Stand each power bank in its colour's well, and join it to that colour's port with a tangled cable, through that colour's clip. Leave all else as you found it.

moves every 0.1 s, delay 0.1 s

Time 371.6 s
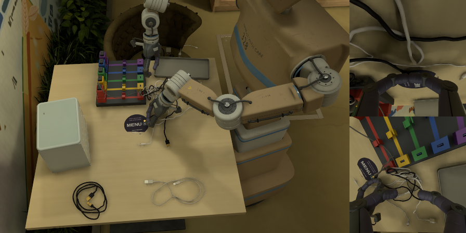C555 R477756479499597474537524590034t500474630i500525630e499665544 L472781437449586500501501400000t500509629i500495629e543710396

R495496510
R496496509
R497496507
Lt500499500
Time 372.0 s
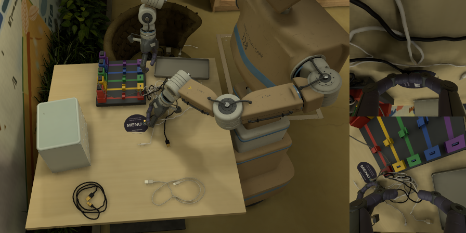C555 R474754484499597474537524590034t500474630i500525630e500664547 L472781437449586500501501400000t500509629i500495629e543710396

Li500500501
R501499499 Lt500500499
Lt500494496i500508495
Rt500506500i500494500 Lt500491494i500513492
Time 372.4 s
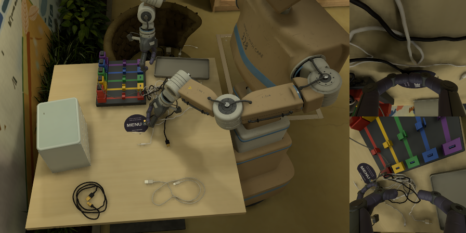C555 R474754485499597474537524590034t500474630i500525630e500664548 L472781437449586500501501400000t500509629i500495629e543710396

R501498500t500503500i500496499 L502499499t500495497i500507495
Rt500510495i500484492 L502495498t500504500i500496500
R502498499500501500500t500507500i500495500 L503489497t500509502i500488502
R503497497500503500500t500501501i500497502 L504482494t500509502i500488503
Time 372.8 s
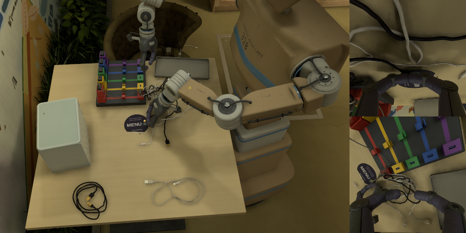C555 R474754485499597474537524590017t500482627i500515627e500664548 L472780437450586500501500400000t500510628i500494628e543710396

R506494493501509499500t500499503i500500504 L506475488501500500500
R508490488501516497500t500501501 L509472483504500499500t500502501
R511487482501523496500t500501499i500497499 L514473478510500499500i500499500
R514484478501528495500t500511494i500483490 L519475474517501498500
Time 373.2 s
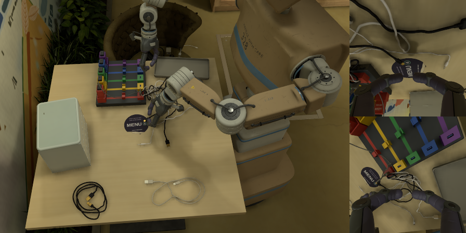C555 R476751481498597475554522581014t500483630i500514630e500663546 L475770431450587504501505400017t500517630i500484631e543706389

R514484476501530495500t500501500i500499500 L525479470524501497500
R513487475501532495500t500506498i500493497 L528481468529501496500
R511492474501532495500t500496503i500509505e502499471 L530483468531502495500
R508497473500532495500e503501468 L529484469531503493500
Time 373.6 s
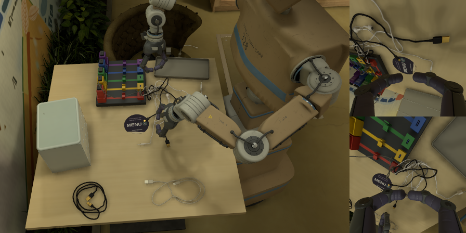C555 R481746470494597478586516549001t500489627i500507627e500662537 L485761419455582536501540409016t500517630i500484630e556710364

R506502471500532496500 L529484469531503492500
R504505471499532496500 L528484470530503491500
R502508474498532497500 L526485472528504490500e519495486
R500513477498532497500 L524486476525505490500e509488491
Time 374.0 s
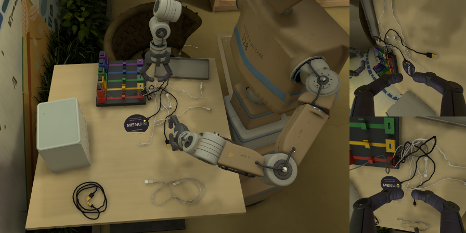C555 R482747457491598481600510503012t500485630i500514630e501663523 L497754406467564570506575434016t500517630i500484630e573714349

R498518480498532497500 L518488482519504493500e503487495
R496521483498532497500 L512492489512502495500e498490498
R494523486498532497500 L506496495506501497500e496493500
R494525487497531498500
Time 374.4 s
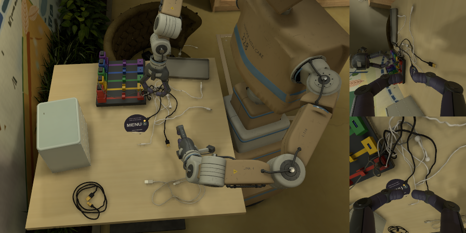C555 R481755449488598484592505461012t500485630i500514630e502671511 L504750399476548584512588453016t500517630i500484630e576709345

R494525486497527499500
R493522485498522499500
R494517488499514499500
R496511492499507500500
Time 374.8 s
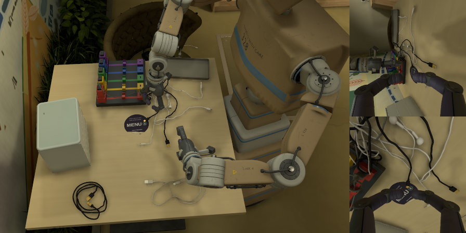C555 R477767442485598487567500425012t500485630i500514630e505682501 L504750398477547585512588455016t500517630i500484630e576709345

R499506496499503501500
hold
hold
hold
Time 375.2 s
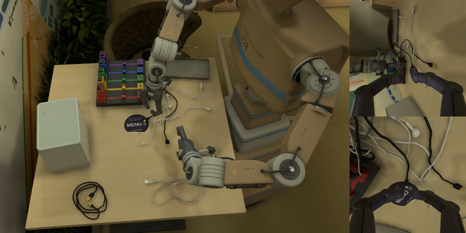C555 R476769440484598487563500423012t500485630i500514630e507685497 L504750398477547585512588455016t500517630i500484630e576709345

hold
hold
R500498503 L501498504
R500498504
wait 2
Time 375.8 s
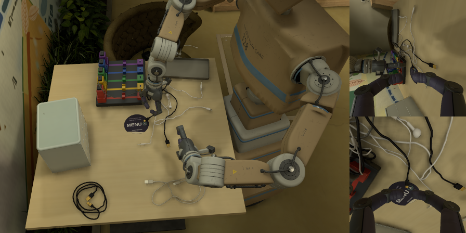C555 R475769440484598487564500423012t500485630i500514630e506685497 L504750399477547585513588455016t500517630i500484630e576709345

hold
R502504502t500502500i500498499
R502509503t500505498i500493497
R502513503t500503499i500497498
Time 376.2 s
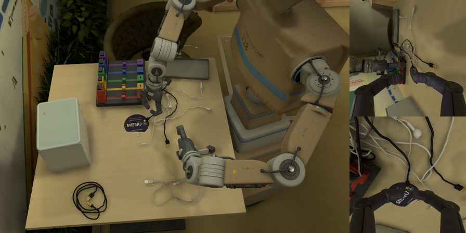C555 R476771440484598487564500423010t500486630i500513630e506685497 L504750399477547585512588455016t500517630i500484630e576709345

R501515503t500505497i500492496
R502516503499501500500t500498501i500503502
R502515502i500503503
R502513503
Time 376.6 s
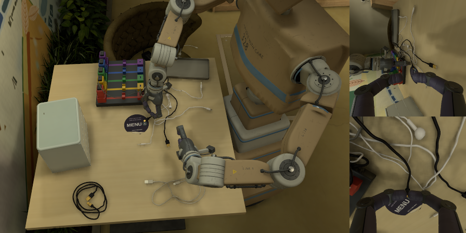C555 R476778441484598487563500422003t500489628i500509628e506690498 L504750399477547585512588455016t500517630i500484630e576709345

R501509502t500499501
R501506502
R501503501
R501501502
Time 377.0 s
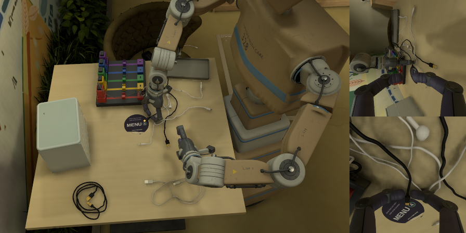C555 R476782441484598487563499422008t500487630i500512631e506693497 L504750399477547585512588455016t500517630i500484630e576709345

Ri500501500
hold
hold
Rt500504501i500496501
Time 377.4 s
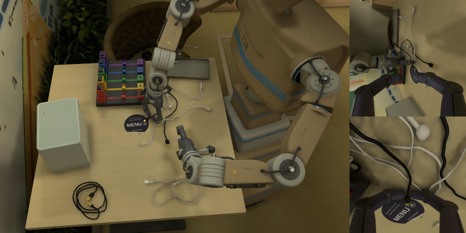C555 R476782441484598486563499422008t500487629i500512630e506694497 L504750399477547585512588455016t500517630i500484630e576709345

hold
Rt500504501i500496501
Rt500504500i500495500
Rt500499500i500499500
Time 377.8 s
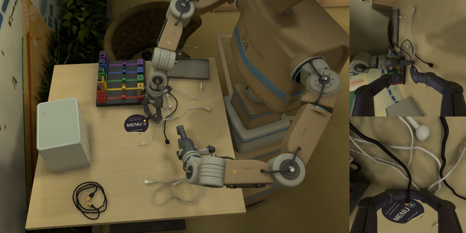C555 R476782441484598486563499422001t500491630i500509631e506693497 L504750399477547585512588455016t500517630i500484630e576709345

R501500502t500502498i500494497
hold
hold
hold
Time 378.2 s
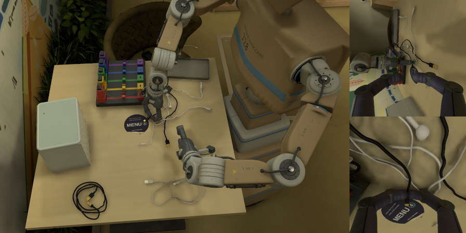C555 R476783441484598486563499422000t500491629i500507630e506694497 L504750399477547585512588455016t500517630i500484630e576709345

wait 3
R501498502
R501496502
R501490502t500503499
R501483502i500494497
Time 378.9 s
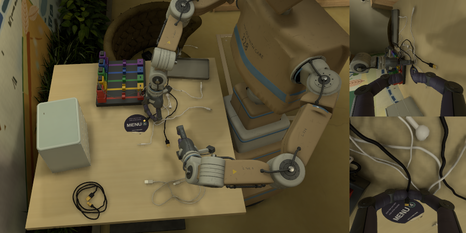C555 R476782441484598487563499422000t500491629i500507630e506693497 L504750399477547585512588455016t500517630i500484630e576709345

R502477502500497500500t500504498i500493496
R504474501500493499500t500505497i500492496
R507475501499486498500i500492495
R510482500499478497500t500506497i500491495
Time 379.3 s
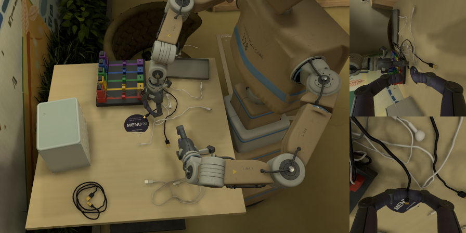C555 R477773441485598486567499425000t500491630i500507630e505687499 L504750399477547585512588455016t500517630i500484630e576709345

R513487500498472496500t500507496i500490494e496488507
R514491499496469496500i500489493e495490509
R514492499495468497500t500508495i500488493
R514492499494468498500i500487492
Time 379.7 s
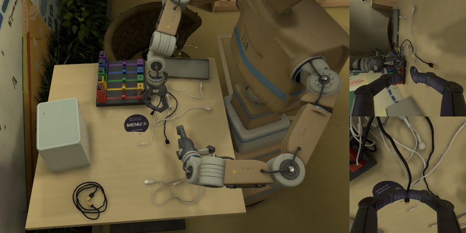C555 R482768439497598479590493457000t500492630i500507631e503682504 L504750399477547585512588455016t500517630i500484630e576709345

R514492499493468498500t500509494 L503499507501498501500
R515493499492469498500i500486491 L506501515502494502500
R515492499490468499500t500510493i500485490 L510505527505488503500
R514492500489469500500i500484490 L513507540508481506500
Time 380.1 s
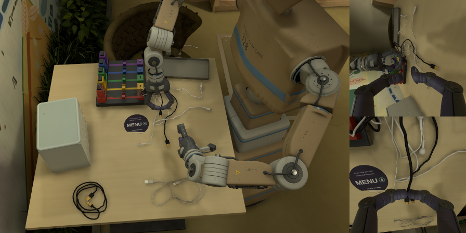C555 R488765438512595471599489505000t500492630i500507631e501680508 L505750402473546585513589456016t500517630i500484630e580713344

R513493500489471501500t500511493i500484489 L509507547510478507500
R513494499488472501500t500511492i500483488 L500507548511479506500
R511495499490477500500t500512492i500482488 L492507539509484505500
R507496500492484500500t500513491i500481487 L488506528506491503500
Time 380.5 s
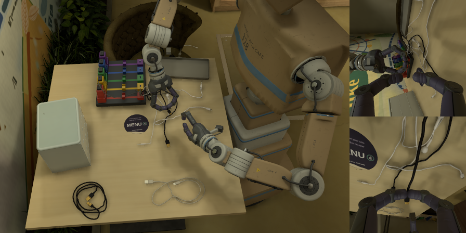C555 R494762437525590464587496549000t500492630i500507631e500679512 L508754420447532578516595473016t500517630i500484630e598731346

R505496500495491500500i500481486 L491504516502496502500
Rt500512491i500482487 L496502507
hold
R501499501
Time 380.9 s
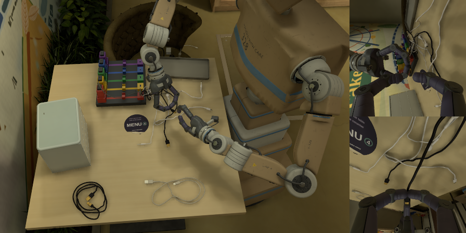C555 R496761436531587462578500563000t500492631i500507631e499679513 L504756427439526575516596479016t500517630i500484630e597738351

hold
hold
hold
hold
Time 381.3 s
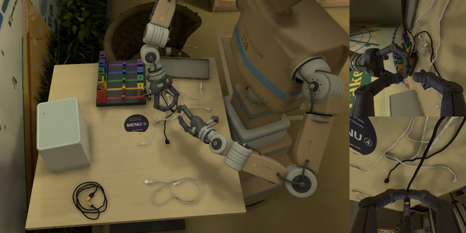C555 R496761436531587462578500563000t500492631i500507631e499679513 L504756427439526575516596479016t500517630i500484630e597738352

L500498501
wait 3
R502497500498498499500t500513491i500480486 L501499501506498494500t500499499i500501500
R504495497496497498500 L501499501510496489500
R506493494495497498500 L500499501507497491500t500499500
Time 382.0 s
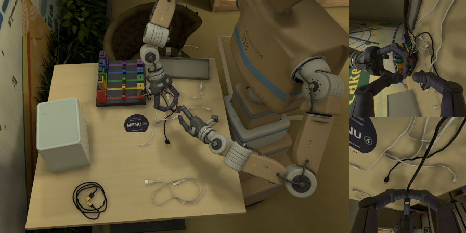C555 R497761436532586461577500564000t500492631i500507631e499679513 L504756427439526575519597482016t500517630i500484630e597739352

R508493493496497498500 L501499501502499497500
R509494492
R509495492
R507496495
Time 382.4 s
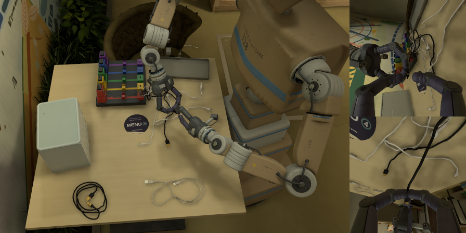C555 R500758431536583458575501567000t500492631i500507631e500680512 L504756427439526575527596489014t500516630i500485630e597739352

R504497497499500500500
hold
hold
hold
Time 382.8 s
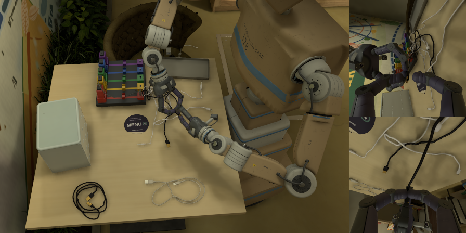C555 R501758430536583458575502567000t500492631i500507631e500680511 L504756427439526575527596489014t500516630i500485630e597739352

hold
Lt500495500i500505500
hold
Li500505500
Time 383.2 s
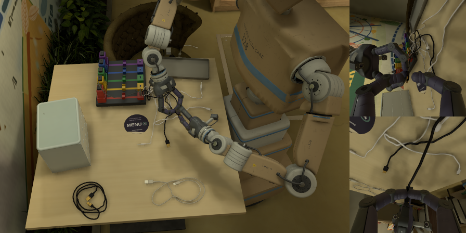C555 R501758430536583458575502567000t500492631i500507631e500680511 L504756427439526575527596489010t500513630i500487630e597739352

Lt500496500i500505500
Li500505500
Lt500498498i500506497
R502498501 Lt500489491i500519486
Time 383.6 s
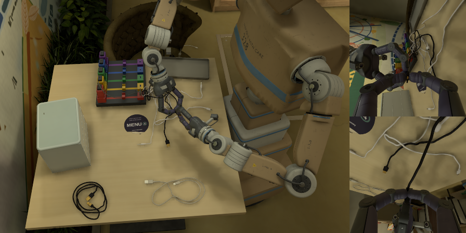C555 R501758430536583458575502567000t500492631i500507631e500680511 L504756427439526575527596489003t500510631i500491631e597739352

Lt500481484i500529474
Lt500479482i500530471
Lt500478482i500532471
hold
hold
